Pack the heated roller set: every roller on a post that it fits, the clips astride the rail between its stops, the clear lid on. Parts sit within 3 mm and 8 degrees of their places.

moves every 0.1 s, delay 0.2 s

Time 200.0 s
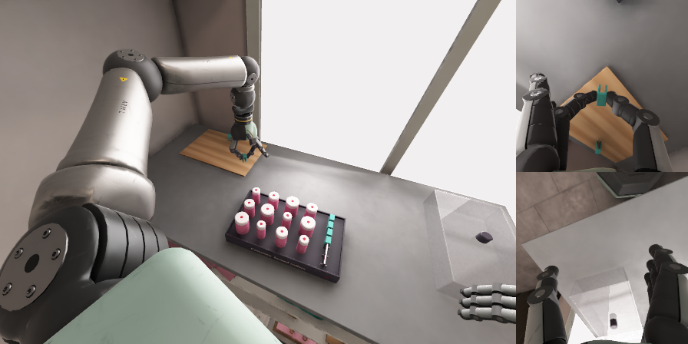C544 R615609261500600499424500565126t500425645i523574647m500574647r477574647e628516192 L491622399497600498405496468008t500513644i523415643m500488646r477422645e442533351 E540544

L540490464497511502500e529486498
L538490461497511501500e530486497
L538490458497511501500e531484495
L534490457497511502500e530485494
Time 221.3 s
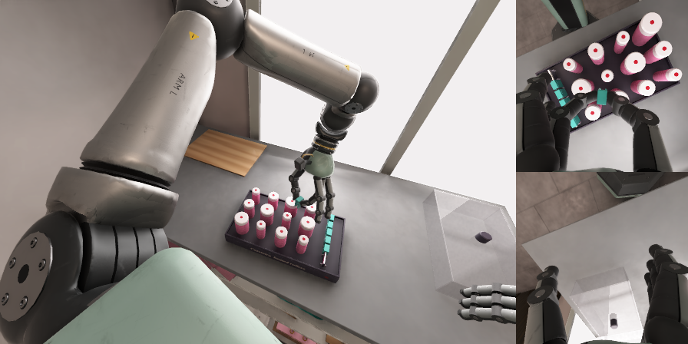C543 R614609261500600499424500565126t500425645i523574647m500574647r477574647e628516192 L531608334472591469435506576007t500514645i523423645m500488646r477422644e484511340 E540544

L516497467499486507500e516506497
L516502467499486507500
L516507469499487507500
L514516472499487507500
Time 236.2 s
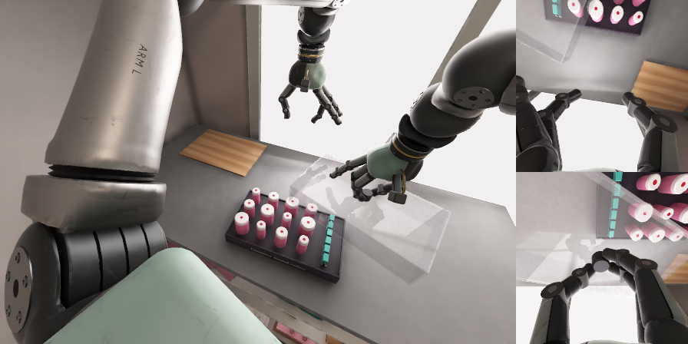C544 R565590327498598522403493522016t500482644i523510646m500515647r477579645e597503244 L532570381500600500405500530059t500539645i523398629m500462647r477397629e474496332 E540544

R451498504500485501500e474501518
R452498505500486500500e473501517
R454498504500487500500e472501517
R460498504501490500500e475501514
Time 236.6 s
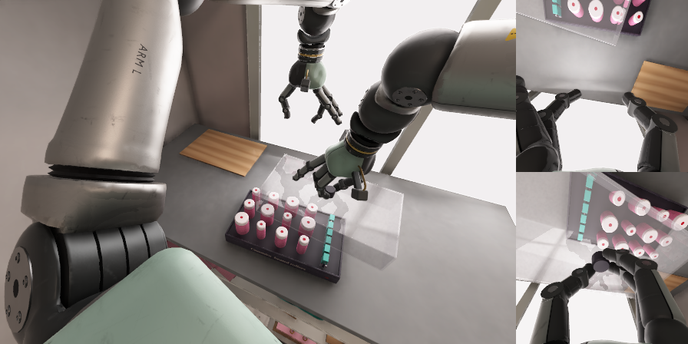C544 R541590330492598521400493496016t500482644i523510646m500515647r477579645e584503253 L532570381500600500405500530059t500539645i523398629m500462647r477397629e474495331 E540544

R469498502501493501500e480502510
R481498500500496501500
R493498499
hold
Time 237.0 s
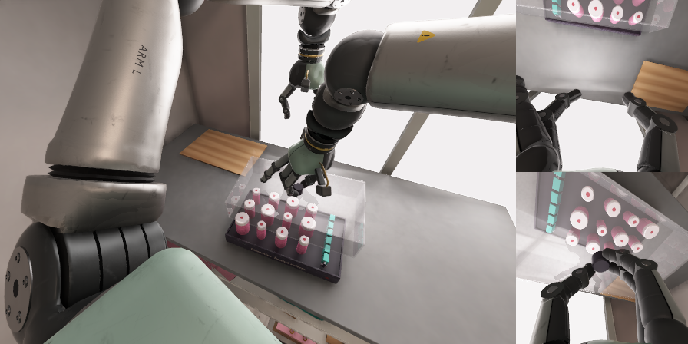C544 R526590332490597520402493483016t500482644i523510646m500515647r477579645e577503257 L532570381500600500405500530059t500539645i523398629m500462647r477397629e475495331 E540544

R500498498
hold
hold
R500502498500501499500
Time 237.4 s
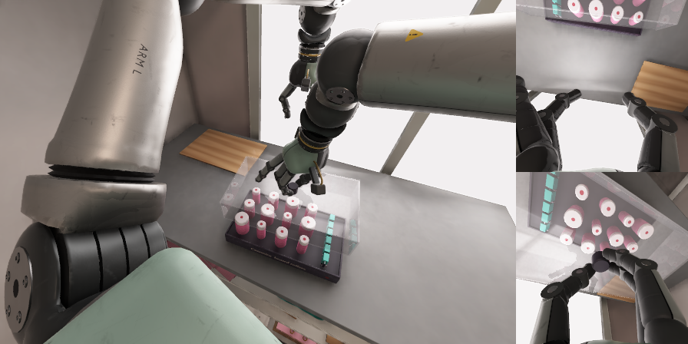C544 R524590332489597520402493482016t500482644i523510646m500515647r477579645e576503258 L532570381500600500405500530059t500539645i523398629m500462647r477397629e475495331 E540544

R501507497500502499500
R501513496500503499500
R502517496500503499500
R501521497500502499500
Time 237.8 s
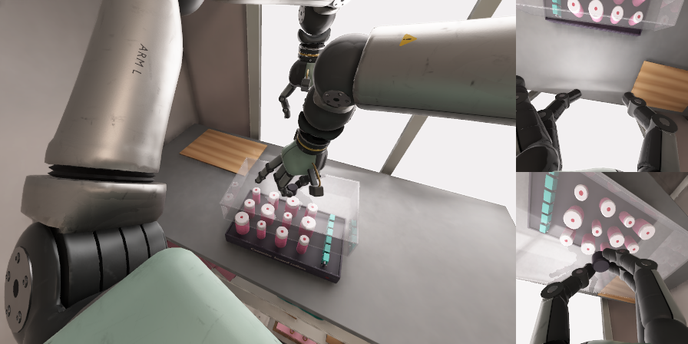C544 R524592332490598520402494484016t500482644i523510646m500515647r477579645e576505259 L532570381500600500405500530059t500539645i523398629m500462647r477397629e475495331 E540544

R501522497
R500522498
R500520498
R500515498
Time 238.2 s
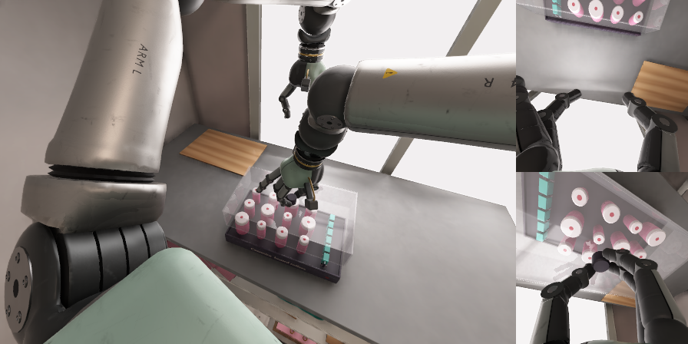C544 R524601331492598520401495486016t500482644i523510646m500515647r477579645e576508261 L532570381500600500405500530059t500539645i523398629m500462647r477397629e475495331 E540544

R500509498
hold
hold
hold
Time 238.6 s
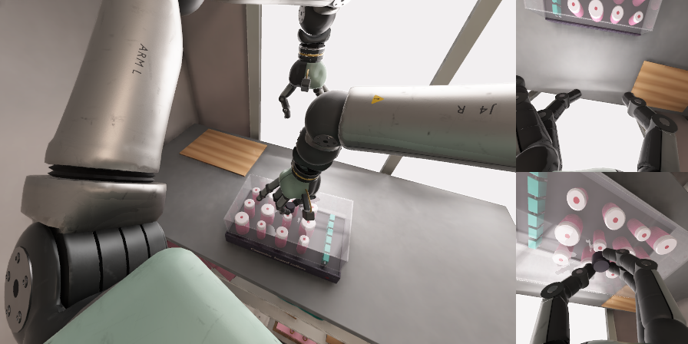C544 R524609331492598520401495486016t500482644i523510646m500515647r477579645e577513263 L532570381500600500405500530059t500539645i523398629m500462647r477397629e475495331 E540544

hold
hold
hold
R501498498t500522490i500482491
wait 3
